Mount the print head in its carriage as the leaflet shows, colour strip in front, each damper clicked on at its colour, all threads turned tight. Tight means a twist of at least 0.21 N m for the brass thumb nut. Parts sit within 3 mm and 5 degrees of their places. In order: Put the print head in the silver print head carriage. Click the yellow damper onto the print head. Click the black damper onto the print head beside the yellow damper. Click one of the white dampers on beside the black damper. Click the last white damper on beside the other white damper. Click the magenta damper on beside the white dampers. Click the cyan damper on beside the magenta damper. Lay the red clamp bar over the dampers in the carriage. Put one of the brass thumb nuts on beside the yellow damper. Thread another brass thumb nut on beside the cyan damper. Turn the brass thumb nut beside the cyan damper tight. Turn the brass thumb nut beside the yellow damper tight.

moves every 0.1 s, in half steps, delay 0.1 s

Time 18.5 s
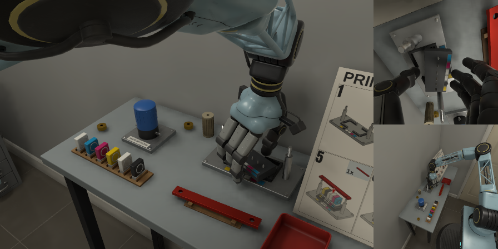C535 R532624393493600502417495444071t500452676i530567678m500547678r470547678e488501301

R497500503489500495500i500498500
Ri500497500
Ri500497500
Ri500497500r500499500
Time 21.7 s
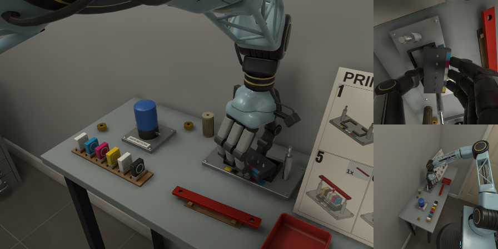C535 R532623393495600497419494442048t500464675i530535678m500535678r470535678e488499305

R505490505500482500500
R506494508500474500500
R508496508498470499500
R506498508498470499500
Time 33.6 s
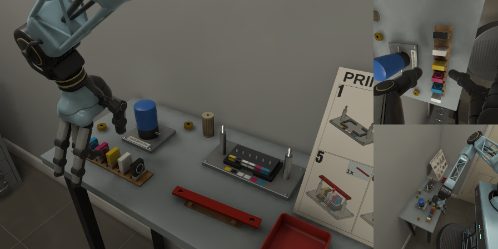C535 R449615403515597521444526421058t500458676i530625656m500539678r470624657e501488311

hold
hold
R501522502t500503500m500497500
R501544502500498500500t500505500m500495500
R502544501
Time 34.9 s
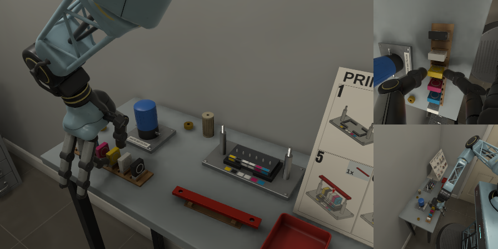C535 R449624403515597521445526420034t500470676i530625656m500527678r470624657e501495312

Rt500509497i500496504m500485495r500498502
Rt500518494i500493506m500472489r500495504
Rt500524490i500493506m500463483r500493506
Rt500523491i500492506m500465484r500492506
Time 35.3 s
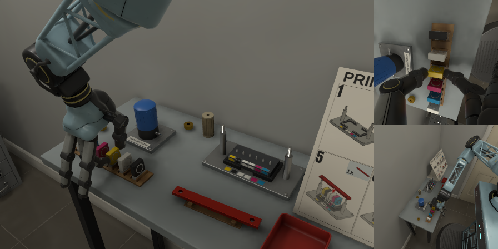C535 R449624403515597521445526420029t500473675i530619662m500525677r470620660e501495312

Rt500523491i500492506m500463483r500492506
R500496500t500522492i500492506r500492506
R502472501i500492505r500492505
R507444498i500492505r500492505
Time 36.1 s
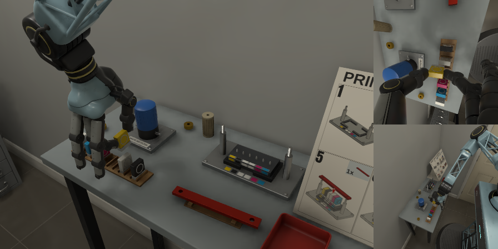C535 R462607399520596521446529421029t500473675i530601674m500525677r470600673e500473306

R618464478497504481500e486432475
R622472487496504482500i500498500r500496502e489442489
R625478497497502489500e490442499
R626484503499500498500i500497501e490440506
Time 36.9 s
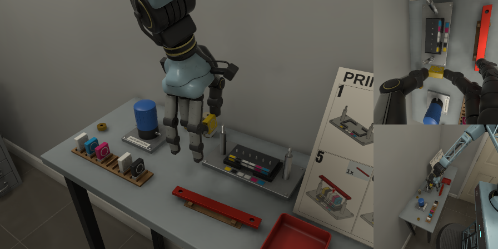C535 R516602400521596518444527421029t500473675i530595676m500525678r470595676e497447310

R570534511502498515500
R552544508501498511500
R529552506500500506500
R512538503
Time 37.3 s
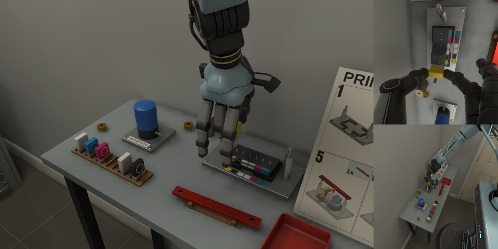C535 R525612401513597519443523421029t500473675i530595676m500525678r470595676e499452319

R502514501
R498500499501500498500
hold
hold
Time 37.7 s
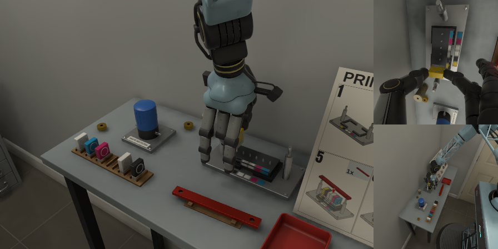C535 R525612401514597519443524421029t500473675i530595676m500525678r470595676e500453319

hold
R499502502498500501500
R501508502495500503500
R501510504493500504500
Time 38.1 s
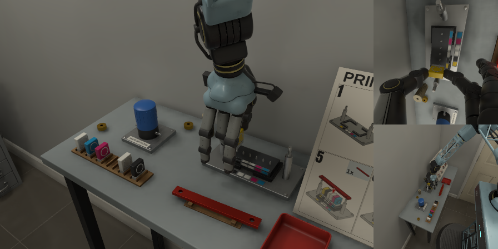C535 R525613401513598517443522421029t500473675i530595676m500525678r470595676e500454320

R499510504493500504500
R499510502
R500512500
R501512498
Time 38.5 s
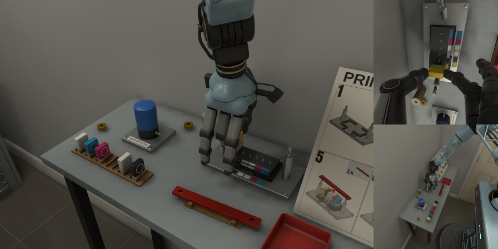C535 R525616402511598514443518420029t500473675i530595676m500525678r470595676e501455323

R498512499
R498510499
R500510500
R500514500
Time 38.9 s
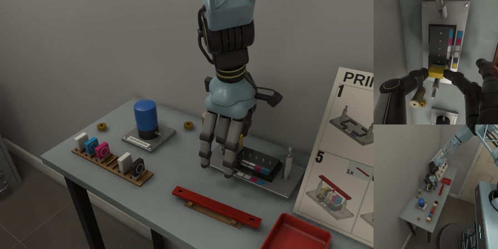C535 R525617402511598514443518420029t500473675i530595676m500525677r470595676e501457324

R500518500
R502520501
R503518503500500500500
R502500501t500523491i500499500m500466486
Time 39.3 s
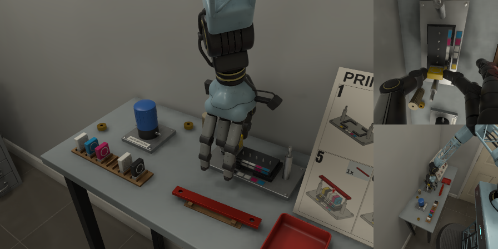C535 R525619401511598514443517420028t500472675i530595676m500523675r470595676e501458324

R501500502
hold
hold
hold
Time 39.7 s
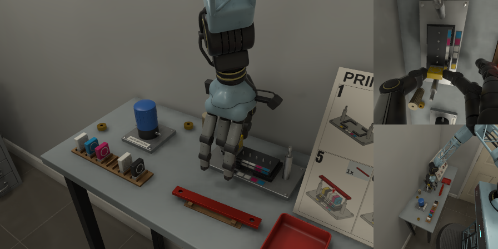C535 R525619401510599513443517420028t500472675i530594676m500523675r470595676e501457325

hold
R500500500500500500500
hold
hold
hold
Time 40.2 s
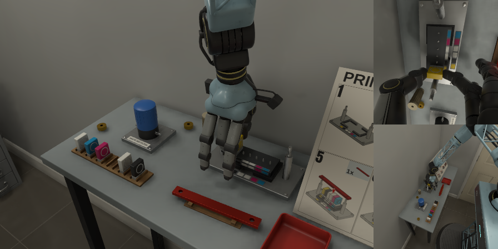C535 R525619401510599513443516420028t500472675i530594676m500523676r470595676e501457325

hold
R500500500500500500500
hold
hold
hold
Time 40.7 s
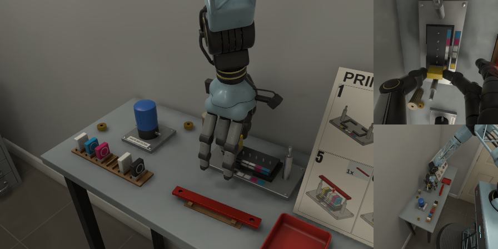C535 R525618401510599512443516420028t500472675i530594676m500523676r470595676e501457325

R501502502502500499500t500515495m500479492
R503504505503502497500t500503499m500496499
Rt500499500m500500501
R501502504502500499500
Rt500499500m500499500
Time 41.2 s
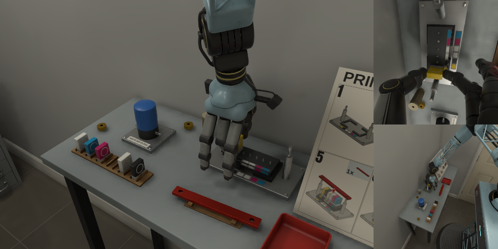C535 R525619402511599513442517420032t500470676i530594676m500525677r470595676e501457325

R502496501m500500499
R502476501t500496500i500502499m500503499r500502499
R496454501t500491500i500514493m500509500r500514493
R476452496500500492500t500489500i500520489m500514501r500517491
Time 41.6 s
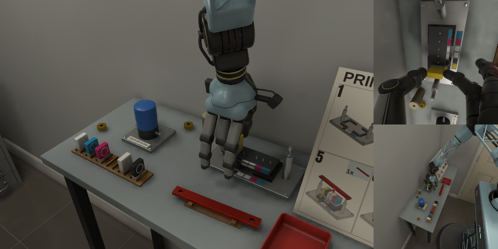C535 R525615402511598514442518420037t500468676i530595676m500528677r470596675e500453324

R457460490502500486500t500492500r500516490e488460484
R444468491502500484500i500514490m500506501r500515489e491492450
R439480488503500482500i500511491r500512491e495524432
R433494488503500480500i500509493m500499500r500510493e498544437
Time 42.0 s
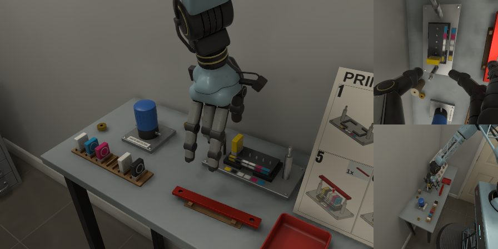C535 R516607400521597515445524420058t500459676i530616663m500540678r470617663e498450316

R430500491503502480500m500499500e500554446
R417504492504502485500i500503498r500502498e501556457
R402508486503500490500e502558463
R393514483501498502500r500501499e500550469
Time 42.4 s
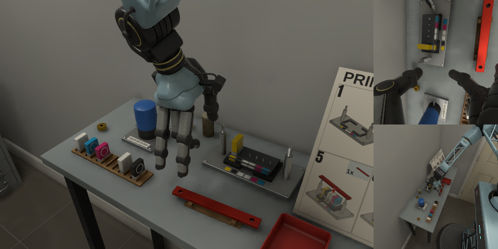C535 R500607397533593518448533421057t500459676i530624657m500539678r470624658e498461306

R391516483502498517500e498528477
R395520482502498523500
R401522482504496524500
R417524486503496519500
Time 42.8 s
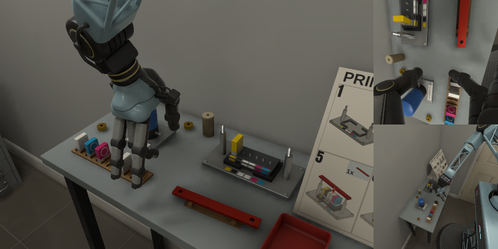C535 R477610393522596520446529421057t500459676i530624657m500539678r470625657e498467301

R441524490503498511500
R466520495
hold
hold
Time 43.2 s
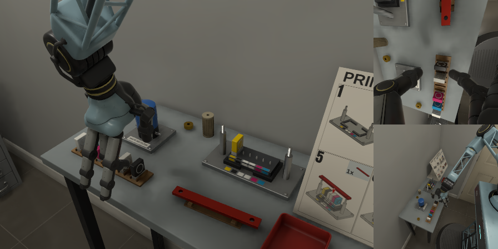C535 R466615391515596522445527421057t500459676i530624657m500539678r470625657e498473299

hold
R500504500
R500524500498500501500t500504500m500497500
R499544502t500505500m500495500
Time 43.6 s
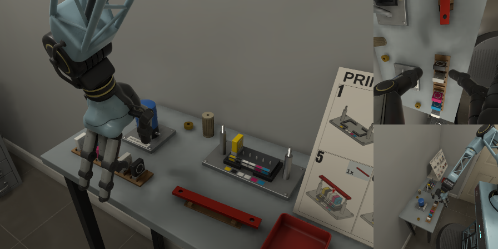C535 R466615391515596521445526421057t500459676i530624657m500539678r470625657e498474300

R499544504499498502500
R498532499t500505500m500496500
R499518498t500505500m500496500
Rt500505500m500496500
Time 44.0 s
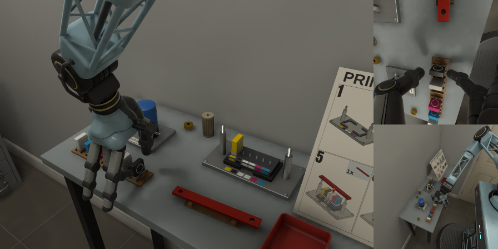C535 R465624391514597521445525420047t500464676i530624657m500534678r470625657e499481301

Rt500505500m500496500
Rt500505500m500496500
Rt500505500m500496500
Rt500505500m500496500
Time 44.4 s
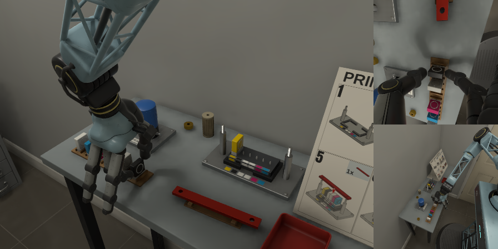C535 R465624392514597521445525420036t500470676i530624657m500529678r470625657e499481301

Rt500501500m500496500
Rt500507498i500498502m500488497r500497503
Rt500516494i500493506m500474490r500493506
Rt500524490m500464483r500493506
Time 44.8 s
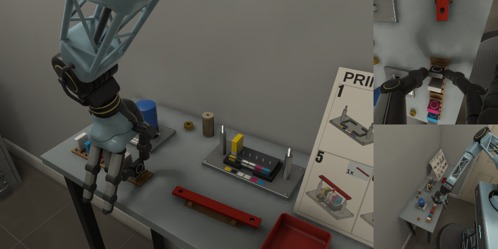C535 R465624392514597521445525420031t500473675i530622659m500526678r470622659e499481301

Ri500492506m500465484r500492506
Rt500523491i500492506m500464484r500492506
R500496500i500492506r500492506
R500474500i500492505r500492505
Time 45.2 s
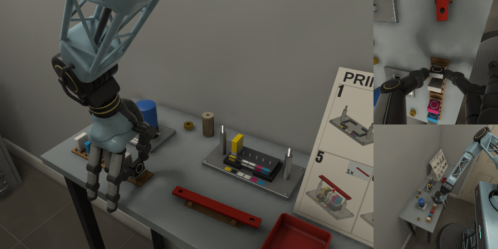C535 R465624392514597521445525420029t500474674i530612667m500526677r470613667e499481301

R502450501t500522492i500492505r500492505e498452493
R516426502499502498500i500492505r500492505e495428495
R538412504498502493500i500492504r500492505e493404504
R564416507497502489500
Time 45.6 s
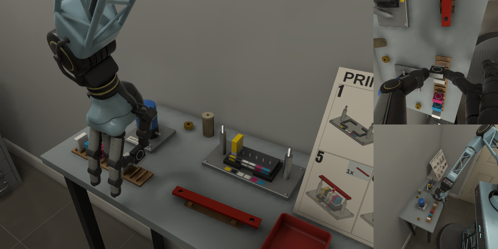C535 R470609392517597520445526421029t500475674i530602673m500526678r470603673e497466300

R584430510497502487500
R597438510496502482500i500495502m500463483
R601442509497502481500
R601444511498504483500
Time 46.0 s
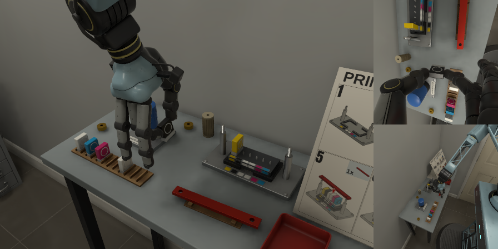C535 R490595394528594518447531421029t500475674i530596675m500526678r470600675e495447304

R601446511498504485500e486442513
R601446509e482438514
R603448509e479434515
R603468509500500506500e484446527
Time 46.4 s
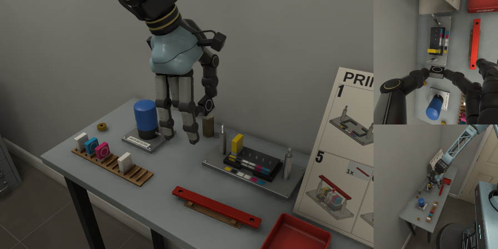C535 R514583396534593516448533421029t500475674i530595676m500526678r470600675e491433308

R599498508503500513500
R579546507504500518500
R551588503503498521500e532558534
R525608500503498519500e537586523
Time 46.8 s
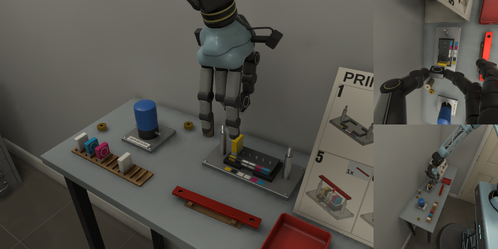C535 R528592398522596517444527421029t500475674i530595676m500526678r470600675e494435316

R513604499504498518500e532590511
R504584499e523576506
R500562500501500504500e515556504
R498532501
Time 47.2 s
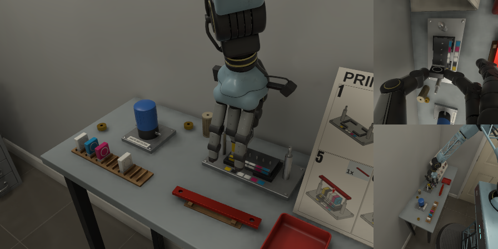C535 R530612398513597519443523421029t500475674i530595676m500526678r470600675e499452318

hold
hold
R498500499
R498502499498500499500
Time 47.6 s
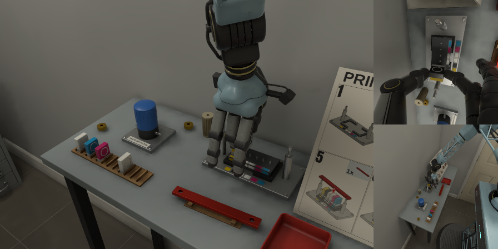C535 R530612398513597519443523421029t500475674i530595676m500526678r470600675e499453318

R499504502496500501500
R498506506495500503500
R496508507495498505500
R495510505493498504500
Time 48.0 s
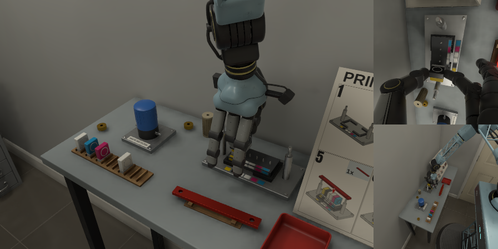C535 R529614399511598516443519420029t500475674i530595676m500526678r470600675e500454320

R497508503493500502500
R499510504
R499510502
R498512499
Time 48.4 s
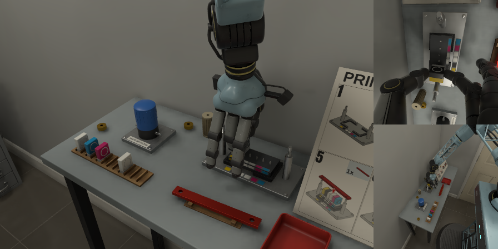C535 R529616399510599513443516420029t500475674i530595676m500526678r470600675e501455323

R498512499
R500512500
R500510500
R501514498
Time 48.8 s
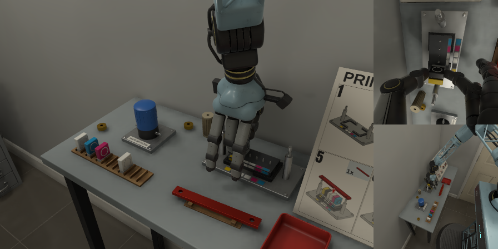C535 R529618399510599513443517420029t500475674i530595676m500526677r470600675e501457324

R501518498
R502520501
R503518503
R503522505t500523491m500467487
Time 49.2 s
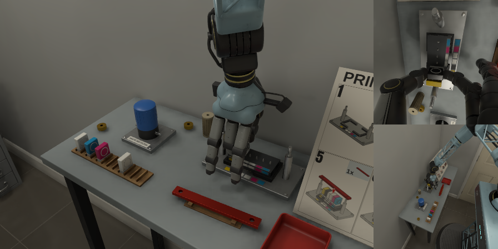C535 R528619399510599513442516420027t500473675i530595676m500523675r470600675e501458324

R501500502
hold
hold
Rm500465484
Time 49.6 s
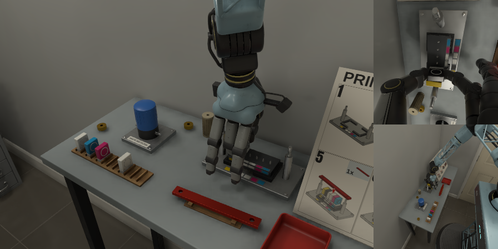C535 R528619399510599513442516420027t500474675i530595676m500525677r470600675e501458324

hold
hold
hold
R503500505
R503504505
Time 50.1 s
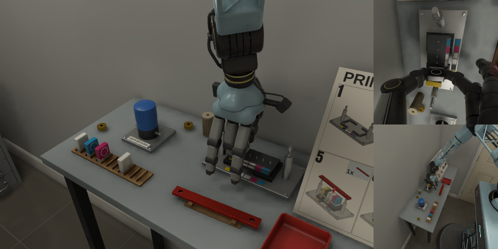C535 R528619399510599513442516420027t500474675i530595676m500525677r470600675e501458324

R501508502
R501508502
R503510503
R503514503
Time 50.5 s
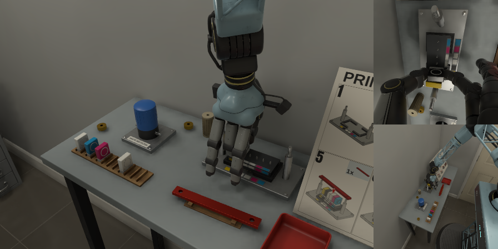C535 R528620399510599513442516420027t500474675i530595676m500525676r470600675e502459325

R500500500500500500500
R499498502
hold
hold
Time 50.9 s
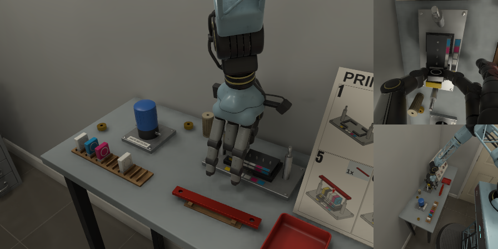C535 R528620399510599512442515420027t500474675i530595676m500525676r470600675e501459325

hold
hold
R501502502
R505502505497500503500
R504502507490500508500
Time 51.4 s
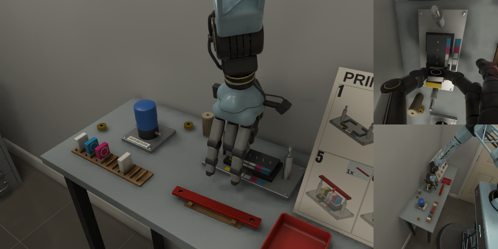C535 R528620399509599512442515420027t500474675i530595676m500525676r470600675e502459325

R504502509485500510500
R504502509485500510500
R503504505
R503508503498500501500
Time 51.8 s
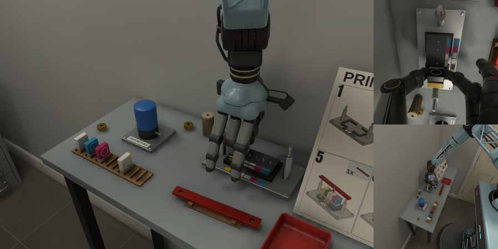C535 R529621400502600502442503419027t500474675i530595676m500525676r470600675e502462329

R503510503t500522492
R501514504
R501516504
R502500501500500500500t500522491m500466486
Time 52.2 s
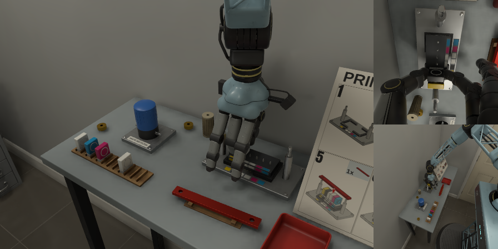C535 R529621400502600501441502419027t500475675i530595676m500525676r470600675e502462330

R501500502
hold
hold
hold
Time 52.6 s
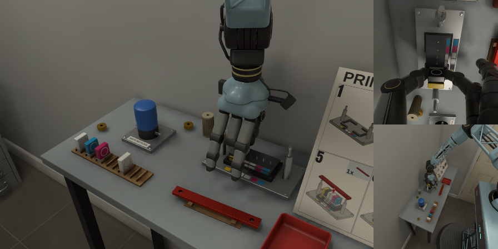C535 R529621400502600501441502419027t500475675i530595676m500525676r470600675e502462330

hold
R500500500500500500500
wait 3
Rt500521492m500467487
R501502502t500510497m500483495
R501502504t500499500m500499500
R501502504502500499500m500499500
Rt500499500m500499500
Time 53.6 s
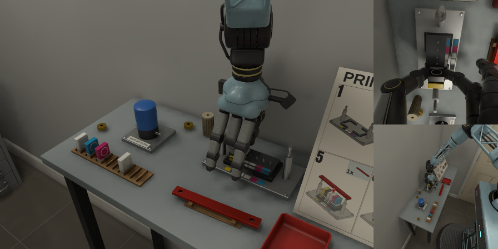C535 R529621400502600501441502419030t500474675i530595676m500527677r470600675e502462330

Rt500499500m500499500
R500496500t500498500m500500499
R500474500t500494500i500504498m500504500r500503498
R496448501t500489500i500515492m500509500r500514491
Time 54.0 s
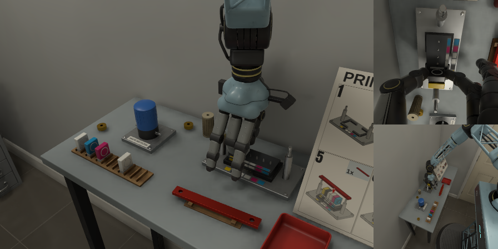C535 R529620400502600501441502419034t500472675i530595676m500529677r470600675e502460329

R473430501504500493500t500489501i500520488m500512501r500515490
R447430498507500483500i500519488m500507501r500516489
R441452496507500481500i500515489m500502501r500513490e477416515
R447480498508500486500t500497500r500510492
